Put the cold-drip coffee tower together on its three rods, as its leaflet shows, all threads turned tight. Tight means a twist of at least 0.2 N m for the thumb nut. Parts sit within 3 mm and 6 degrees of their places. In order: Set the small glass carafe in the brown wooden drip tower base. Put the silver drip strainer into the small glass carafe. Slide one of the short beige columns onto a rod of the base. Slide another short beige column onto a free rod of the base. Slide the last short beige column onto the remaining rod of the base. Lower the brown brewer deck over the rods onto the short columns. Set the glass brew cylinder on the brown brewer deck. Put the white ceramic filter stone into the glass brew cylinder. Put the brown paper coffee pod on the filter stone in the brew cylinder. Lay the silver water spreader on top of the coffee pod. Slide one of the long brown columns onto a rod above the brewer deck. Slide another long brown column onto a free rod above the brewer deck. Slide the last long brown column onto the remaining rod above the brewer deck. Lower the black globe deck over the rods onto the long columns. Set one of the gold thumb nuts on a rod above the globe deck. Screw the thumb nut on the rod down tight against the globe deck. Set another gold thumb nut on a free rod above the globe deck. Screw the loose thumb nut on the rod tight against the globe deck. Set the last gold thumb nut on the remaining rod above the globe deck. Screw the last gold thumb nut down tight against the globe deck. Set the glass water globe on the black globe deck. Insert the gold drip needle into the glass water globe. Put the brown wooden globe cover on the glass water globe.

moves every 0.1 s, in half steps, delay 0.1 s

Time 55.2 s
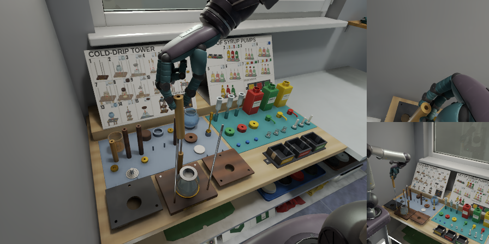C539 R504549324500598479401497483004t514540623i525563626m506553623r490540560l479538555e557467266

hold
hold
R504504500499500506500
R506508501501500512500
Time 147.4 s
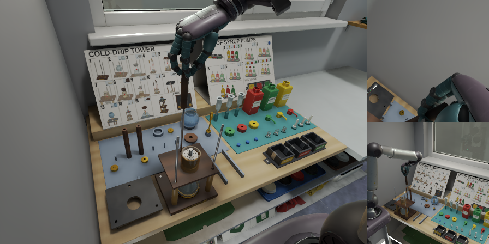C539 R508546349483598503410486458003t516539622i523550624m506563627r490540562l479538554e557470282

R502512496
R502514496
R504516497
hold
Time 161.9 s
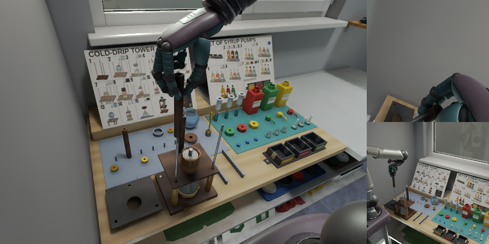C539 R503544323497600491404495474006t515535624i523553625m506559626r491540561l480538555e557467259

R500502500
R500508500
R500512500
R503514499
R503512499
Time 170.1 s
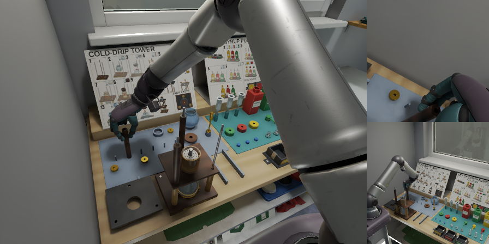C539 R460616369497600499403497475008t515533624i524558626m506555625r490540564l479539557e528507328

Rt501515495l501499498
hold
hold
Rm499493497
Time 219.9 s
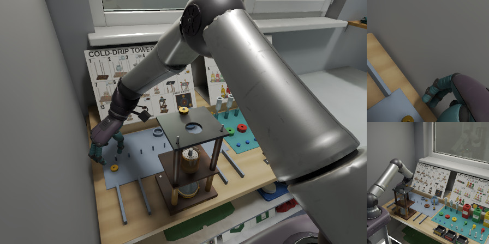C539 R450627354500600500430500429045t515517624i524576625m506576625r490540566l478539559e516517328

R503538499500488500500
R503520499
hold
hold
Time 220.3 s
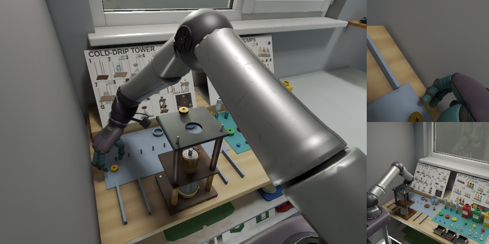C539 R450634354500600500435500424045t515517624i524576625m506576625r490540566l478539559e514525330

hold
hold
hold
R504496500
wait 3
R502516501t500505500i500495500m500495500
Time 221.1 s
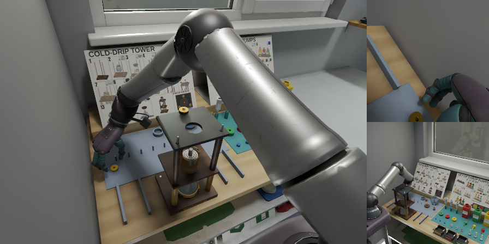C539 R451633354500600500435500424045t515517624i524576625m506576625r490540566l478539559e514524330

R502532501
R503540499i500495500m500495500
R501532498t500504500i500495500m500495500
R501518498i500495500m500495500
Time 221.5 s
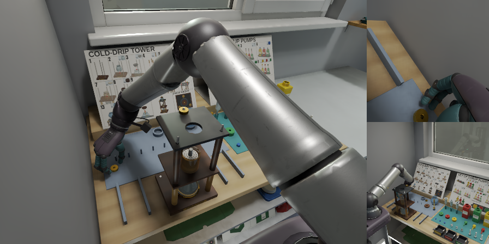C539 R451639354500600500435500424034t515521624i524571625m506571625r490540566l478539559e513528331

Rt500503500i500495500m500495500
R503500499t500504500i500495500m500495500
Ri500495500m500495500
Rt499504500i500495500m500495500
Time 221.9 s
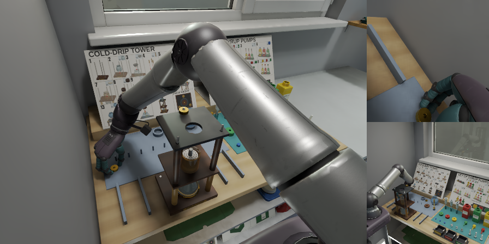C539 R450640354500600500435500424024t516526624i524564625m506564625r490540566l478539559e513530332

Rt499504500i500495500m500495500
Rt500499500i499500500m500495500
Rt501505499i499497499m500498499
Rt502514497i499494498m500496498r500500497l500500498
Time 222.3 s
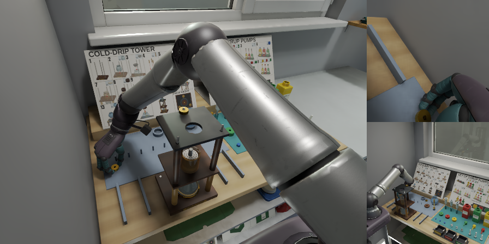C539 R451640354500600500435500424020t515525625i524562626m506560626r490540566l478539559e513530332

R503496499t501514497m500497498l501500497e494498495
R503478499t501514496i499494498m500495497r500500497
R503456499502498501500t501514496i499493498r500500497l501501498
R506426496502496501500i499492497m500494497r500500497l501500498
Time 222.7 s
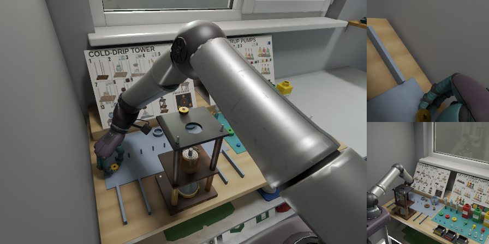C539 R450638354500600500435500424018t515528624i524562626m506560625r490540563l479539557e512529331

R512404493500492500500r500500497l500500498
R525390485498488499500t501514496r500500497l500500498
R535384479500486500500l500500498
R546386473500486500500t501515495m499493497r500501497l500501498
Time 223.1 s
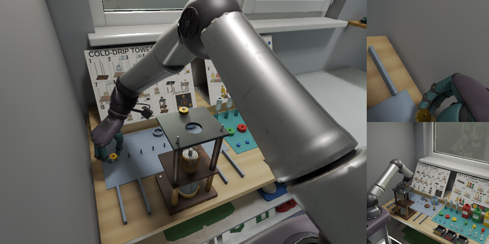C539 R453622352500600500439500421017t515528624i525561625m506560625r490540559l479540554e515518328

R552386470500486500500t502517495i498491497m499492497l500501498e537414460
R558392468498486499500t502519494i497490496m500492496e539418457
R559394464498486499500r499501499l500501499e541422453
R562396463498486499500i498490497l500501499e544426450
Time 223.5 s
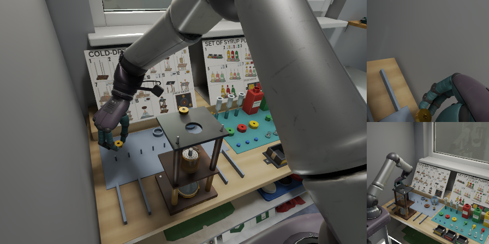C539 R461605348500600501445500416017t515529624i524561625m506560625r490541557l479541552e522502321

R565396463500486500500r500502499
R567398462500486500500
R568400460498486499500
R571402459498484499500
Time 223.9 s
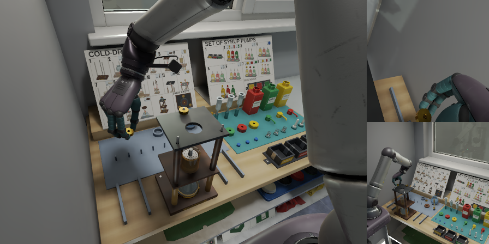C539 R473584340499600501454500411017t515529624i524561625m507560625r490543556l478542551e531488311

R571404459498484499500
R573406455498486499500
R575408454498486499500
R580414454500486500500
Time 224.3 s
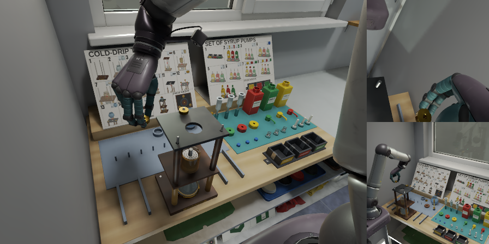C539 R484569334499600500461500408017t515529624i524561625m507560625r490543556l478542551e540478300

R583424453500486500500
R580460454498486499500
R571498459499488497500
R547534472499490497500
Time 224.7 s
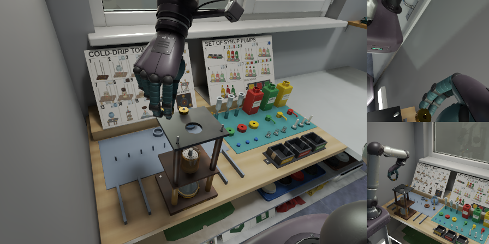C539 R499556325499600500470500405017t515529624i524562625m507560624r490543556l478542551e548471286

R525552485500492500500
R509550495500494500500
R503538499500496500500i498488496m499494498r499500500
R503520499
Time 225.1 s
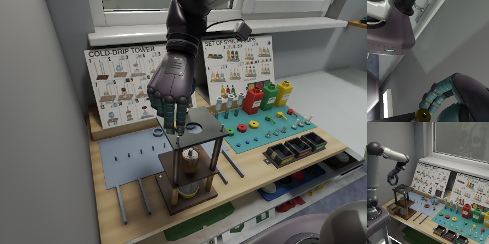C539 R503564322500600500475500403017t515529624i524562626m507559624r490543556l478542551e549471285

hold
hold
hold
hold
R500504500
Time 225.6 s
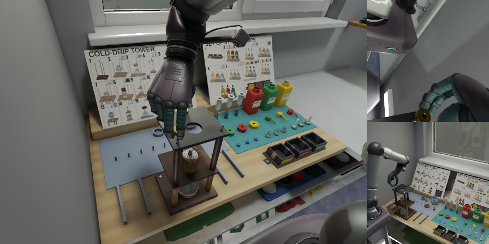C539 R503566322500600500475500403016t515529624i524562626m506560624r490543556l478542551e549471286

R500510500
R500516500
R503516499
R503518499
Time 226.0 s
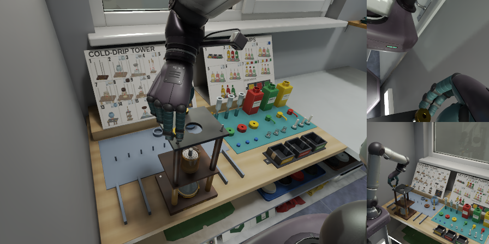C539 R503568323500600500475500403016t515529624i524562626m506560624r490543556l478542551e548472287

R503518499
R503518499
R503514499
Rt504518495
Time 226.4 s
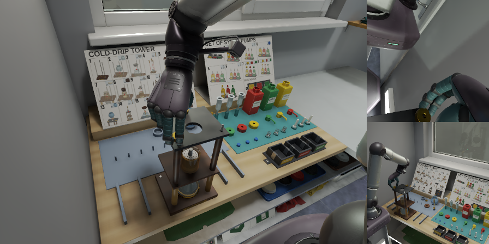C539 R503572323500600500475500403016t515529624i524562626m506560624r490543556l478542551e548472289

hold
R503500499
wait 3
Rt503514496i498490497m500495499
Rt501505499i499497499m500498500
Rt500499500i500501500m500501500
Rt500497500i500503500m500503499
Rt500495500i500505500m500505500
Rt500490500i500512500m500513500r500498504l500498504
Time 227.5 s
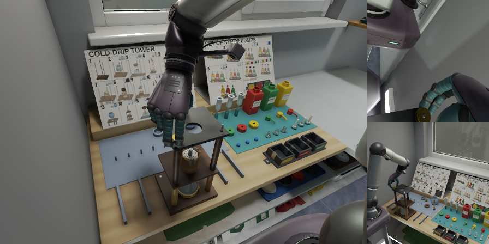C539 R503572323500600500475500403020t515527624i524564626m506561625r490543556l478542551e547473290

Rt500494500i500509500r500499504l500499503
Ri499505500m500507500r500500505l501498505
Rr500499505l501500503
Rr500500504l500500503
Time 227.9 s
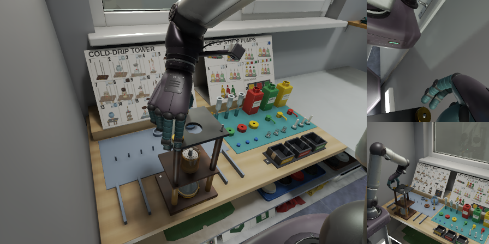C539 R503572323500600500475500403039t515520624i524574626m506573625r490541559l478540554e547473290

Rr500500502l500500502
Rr500500502
Rl501500501
Rl501500501
Rr500499501
Rl500499501
hold
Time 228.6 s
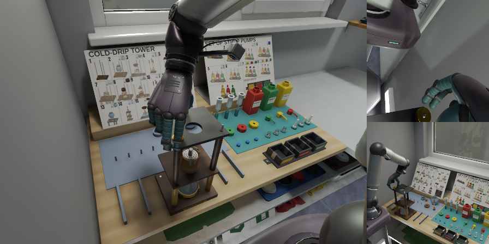C539 R503572323500600500475500403039t515520624i523574626m506574625r490540566l478539559e547473290

hold
hold
R504500497
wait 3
Rl501500497
hold
Rl501500497
Rl500499498
